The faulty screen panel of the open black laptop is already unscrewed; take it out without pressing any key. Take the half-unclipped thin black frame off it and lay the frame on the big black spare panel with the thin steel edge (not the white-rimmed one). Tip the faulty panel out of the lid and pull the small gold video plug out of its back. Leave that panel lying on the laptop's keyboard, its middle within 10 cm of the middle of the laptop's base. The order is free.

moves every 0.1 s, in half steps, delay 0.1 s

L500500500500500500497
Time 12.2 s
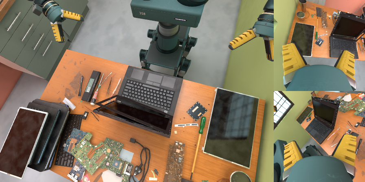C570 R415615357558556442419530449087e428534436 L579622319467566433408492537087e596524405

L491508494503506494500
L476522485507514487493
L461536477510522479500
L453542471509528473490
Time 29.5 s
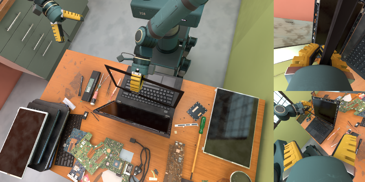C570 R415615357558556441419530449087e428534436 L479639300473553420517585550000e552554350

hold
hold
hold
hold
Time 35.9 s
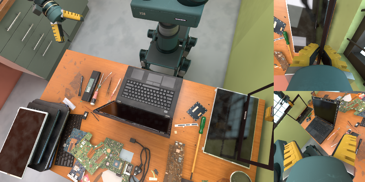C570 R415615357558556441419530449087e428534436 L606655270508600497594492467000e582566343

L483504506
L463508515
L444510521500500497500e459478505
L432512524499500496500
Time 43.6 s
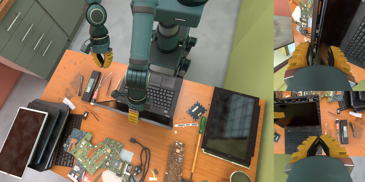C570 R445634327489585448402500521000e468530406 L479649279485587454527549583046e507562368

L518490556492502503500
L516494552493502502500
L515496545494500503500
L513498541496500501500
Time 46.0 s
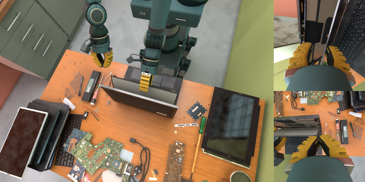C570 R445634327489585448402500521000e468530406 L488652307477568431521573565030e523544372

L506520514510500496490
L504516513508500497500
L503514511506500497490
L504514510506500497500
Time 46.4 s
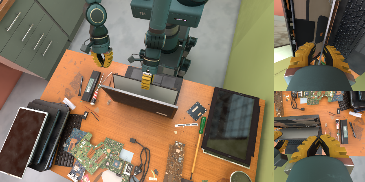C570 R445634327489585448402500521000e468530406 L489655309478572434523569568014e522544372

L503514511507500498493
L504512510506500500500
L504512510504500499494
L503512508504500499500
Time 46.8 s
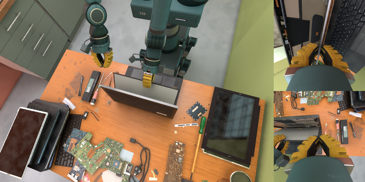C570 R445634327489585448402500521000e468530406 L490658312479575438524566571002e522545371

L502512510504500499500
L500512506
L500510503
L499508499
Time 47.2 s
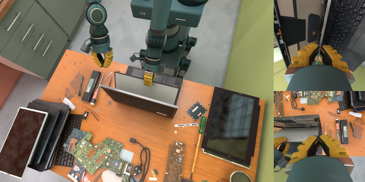C570 R445634327489585448402500521000e468530406 L491660314480576439524565572002e522545371

hold
hold
R503508491 L499508499
R510520484 L500512503497500500500
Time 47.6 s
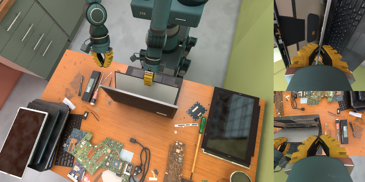C570 R445634327489585448402500521000e468530406 L491660314480576439524565573002e522545371

R515534473 L502516507494500503500
R521544464 L502518510492500503500
R525550460 L504522513492500503500
R525552460 L503524514492500503500
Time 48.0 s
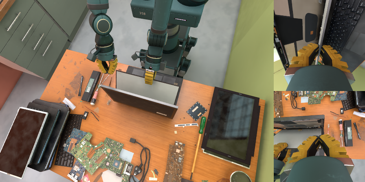C570 R450644319489585448402500521000e467536397 L492663318478572434523569569002e521547369

R523552461 L504524515490500504500
R523552459 L503526514489500503500
R523550459 L504528515489500503500
R522546460 L504530515487500504500
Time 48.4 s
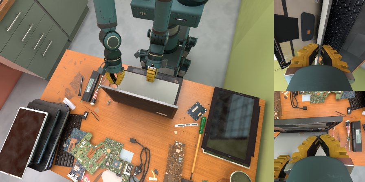C570 R455655310489585448402500521000e468545387 L494668322476566429521575563002e519552366

R511532463 L504532515487500504500
R499516466 L504532513487500504500
R494506466 L504532513487500504500
R490502465 L504532513487500504500
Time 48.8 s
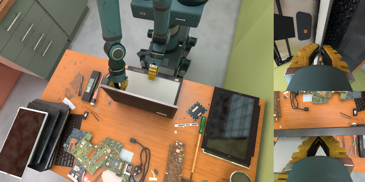C570 R456658304489585448402500521000e472551381 L495674325475560424519580557001e513560363

R485504461 L504530513489500503500
R482506452 L504532513492500503500
R482510452 L503530511492500503500
R484514454 L503528511492500503500
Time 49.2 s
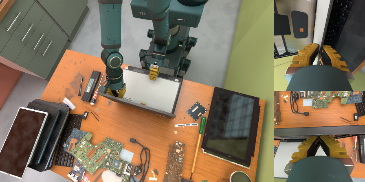C570 R453659295489585448402500521000e477557376 L496680328473553420517585551001e508570361

R484516456 L503524511493500502500
R485516461 L503524508494500503500e493536487
R487516468 L503524508496500501500e501536482
R490514476 L503520506496500501500e504530482
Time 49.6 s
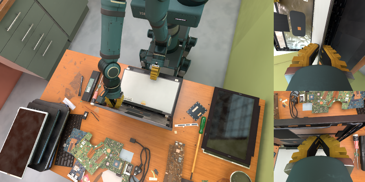C570 R450662287489585448402500521000e479565372 L496686330473549417515587547001e506578359

R493512482 L500516506496500501500e501526487
R494508486 L501514504e497520494
hold
R497504497
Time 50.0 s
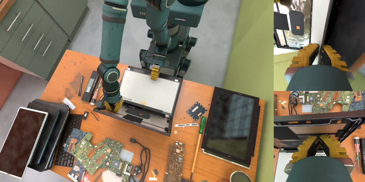C570 R450663285489585448402500521000e480568370 L497688331472547416514588545002e506582357

hold
hold
L499500499500500500500
hold
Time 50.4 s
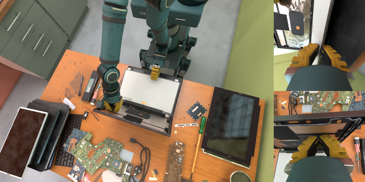C570 R450663285489585448402500521000e480568370 L497688331472547416515588545002e506582357

Le508502494
Le522502480
Le532506473
Le532506473
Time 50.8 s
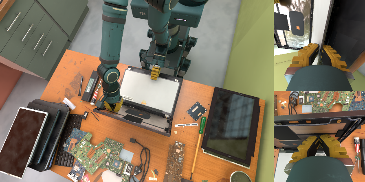C570 R450663285489585448402500521000e480568370 L497688331472547416515588544002e509583354

R502504507 L501502501500500497500
R505504518 L501502504499500496500
R512506537501500499500 L503502508498500493500
R522506549503500497500 L504500510497500492500
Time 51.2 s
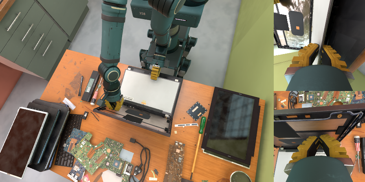C570 R451664289489585448402500521000e478565372 L497689332473547416517588544002e511584352

R536514549510500490500 L504500510498500490500
R544522540517500483500 L506500511500500492500
R553526532522500477500e530506495 L509500511501500493500
R556528529525502474500e528516491 L510500513
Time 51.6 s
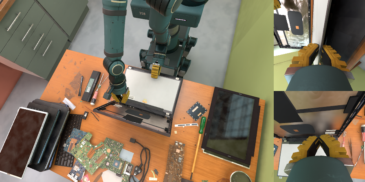C570 R460668298499591458403509521000e480563373 L498689334476548416521588543002e509584353

R558528526526502473500e524520490 L509500514501500496500
R558530526526500473500e517524488 L510502515504500496500
R558528526526500473500e510524487 L512504514504500496500
R560530527526500473500 L512504514506500497500
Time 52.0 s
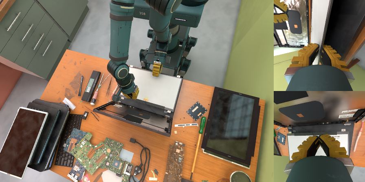C570 R472675304517595476406523526000e484567371 L500689337476550416522587545002e509584353

R558528526526500473500 L509506511504500499500
R558528526526502473500 L507510510504500501500
R557528525526502473500 L506512506504500504500
R554528525525500474500 L503512503506500506500
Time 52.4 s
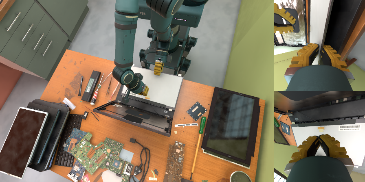C570 R486681310538592496413537533000e484574368 L502691339475552418518586548002e510586352

R541520521519500480500 L501512501504502504500
R527514512513500487500 L501510501504502504500
R514506505
R504502501501500496500
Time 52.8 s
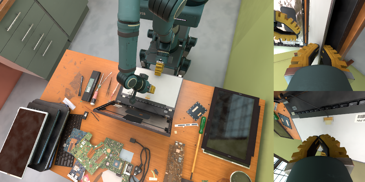C570 R491684312545589504416541536000e484578366 L502693339473552419517585550003e511588351

L499500501
hold
hold
hold
R500508500
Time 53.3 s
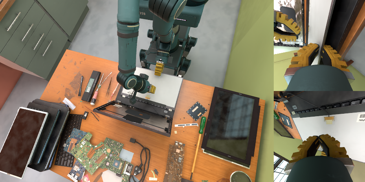C570 R491684312546589504417542536000e483578366 L502693339473552419516585550003e511588351

R500516500
R501526501
R501532501
R501528501
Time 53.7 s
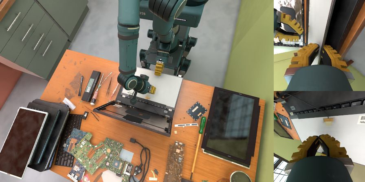C570 R492689312546589504417542536000e483582365 L502693339473552419516585550003e511588351

R500520500
R501508499
R500504500
hold
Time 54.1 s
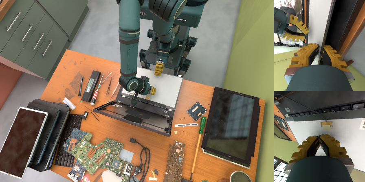C570 R492692312546589504417542536000e483584364 L502693339473552419516585550003e511588351

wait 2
R500502500
R500504500
R501506501
hold
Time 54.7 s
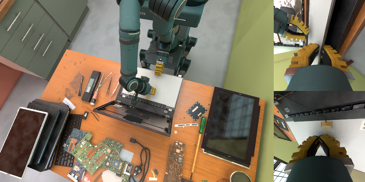C570 R492692312546589504417542536000e483585364 L502693339473552419516585550003e511588351

R500504500
R499504501
R500506503
R501506501
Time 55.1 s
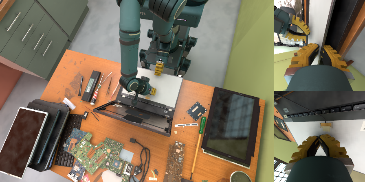C570 R492693313546589504417542536000e482585364 L502693339473552419516585550003e511588351

R500500500 L500500500500500500500
hold
hold
hold
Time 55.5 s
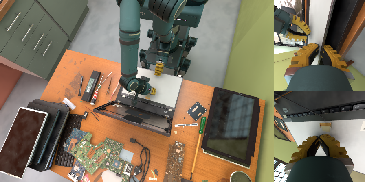C570 R492693313546589504417542536000e482585364 L502693339473552419516586549003e511588351

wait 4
R500500497500502503500
R499500496
R499502496
R497502494
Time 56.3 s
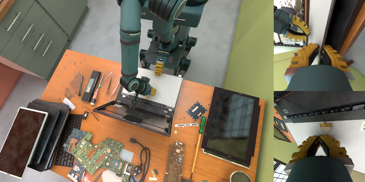C570 R492693312545589503417541537000e483585364 L502693339473552419516586549003e511588351

R497500494
R497502494
R499500496
R499500496
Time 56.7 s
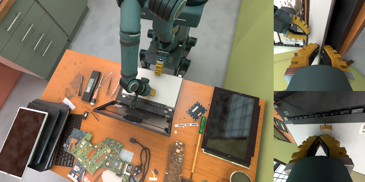C570 R491693311545589503416541537000e483586364 L502693339473552419516586549003e511588351

R499502496
R499502496
R497502494
R498502493
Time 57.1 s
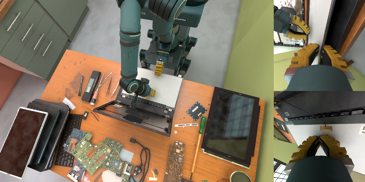C570 R491693310545589504417541537000e483587363 L502693339473551419516586549003e511588351

R497502492e489506497
R500500500500500500500e500500500 L500500500500500500500
hold
hold
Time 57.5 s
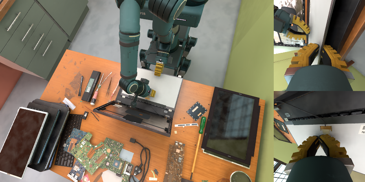C570 R491693310545589504417541537000e483587363 L502693339473551418516586548002e511589351

hold
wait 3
R499498499
R499494496
R497492494
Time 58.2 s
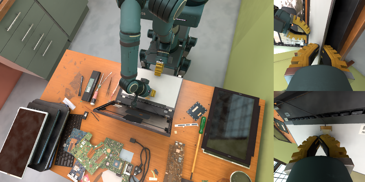C570 R491693310545589504417541537000e483587363 L502693339473551418516586548002e511588351

R497492494
R500494497
hold
R500496500
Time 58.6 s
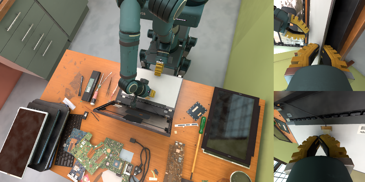C570 R491692309545589504417541537000e483586364 L502693339473551418516586548002e511588351

hold
hold
R501500499
hold
